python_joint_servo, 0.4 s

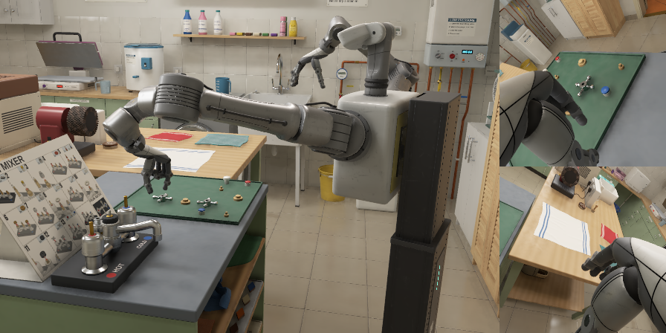R joints 27 98 16 111 -84 93 -150, 446 -401 1238, 0 0 -100, 100 0 0, 104, tips 9 -10 133, 25 112 135, 7 113 135, -11 113 131. L joints 92 70 -97 90 144 -66 -82, 611 296 977, -1 0 -100, 23 97 0, 22, tips 14 -22 134, 17 -75 136, 6 -47 80, -11 -43 71. Torso joints 697. Base. Camera -352 1361 1464, 49 -82 -28, -86 -52 2
right.servo_j([0.468, 1.702, 0.282, 1.941, -1.472, 1.625, -2.615])
right.gripper.move(0.104)
right.move_thumb(0.009, -0.010, 0.133)
right.move_index(0.025, 0.112, 0.135)
right.move_middle(0.007, 0.113, 0.135)
right.move_ring(-0.011, 0.113, 0.131)
left.servo_j([1.610, 1.227, -1.686, 1.568, 2.511, -1.152, -1.432])
left.gripper.move(0.022)
left.move_thumb(0.014, -0.022, 0.134)
left.move_index(0.017, -0.075, 0.136)
left.move_middle(0.006, -0.047, 0.080)
left.move_ring(-0.011, -0.043, 0.071)
torso.move(0.697)
base.move(0.000, 0.000, 0.000)

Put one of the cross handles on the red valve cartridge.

right.servo_j([0.467, 1.701, 0.285, 1.941, -1.472, 1.627, -2.615])
left.servo_j([1.573, 0.950, -1.625, 1.293, 2.499, -1.251, -1.528])
left.gripper.move(0.018)
left.move_thumb(0.014, -0.026, 0.134)
left.move_index(0.016, -0.075, 0.136)
left.move_middle(0.007, -0.047, 0.080)
left.move_ring(-0.011, -0.044, 0.071)
